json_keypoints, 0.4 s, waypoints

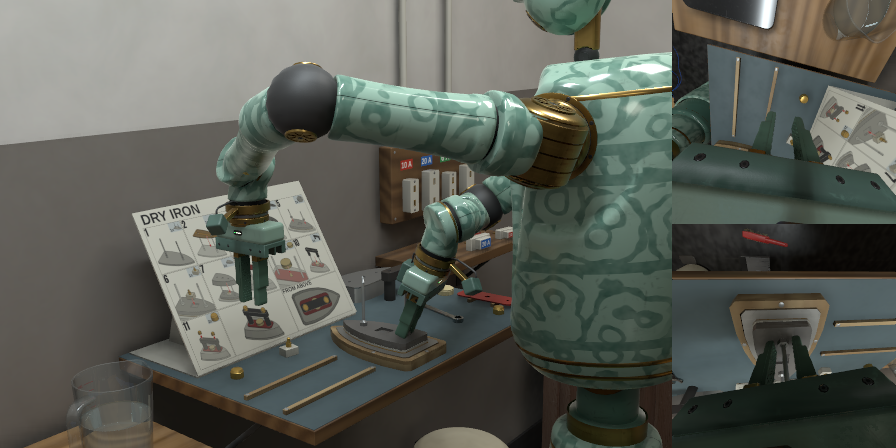R 333 59 53, 37 3 -93, -5 100 1, 23. L 496 282 152, -1 0 -100, 98 -18 -1, 24. Base. Camera -249 1285 525, 49 -84 -21, -87 -50 -3
{"right": {"points": [288.4, 55.7, 164.2, 334.2, 37.3, 52.7, 331.9, 80.5, 53.0]}, "left": {"points": [496.5, 282.3, 271.8, 517.5, 277.8, 151.6, 474.1, 285.8, 151.9]}, "base": [0.0, 0.0, 0.000]}

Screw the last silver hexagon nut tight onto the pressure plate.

{"right": {"points": [308.0, 19.7, 163.6, 351.1, 47.3, 52.9, 315.2, 71.5, 53.5]}, "left": {"points": [496.4, 281.7, 272.8, 517.5, 277.2, 152.7, 474.2, 285.3, 152.9]}, "base": [0.1, -0.3, 0.000]}
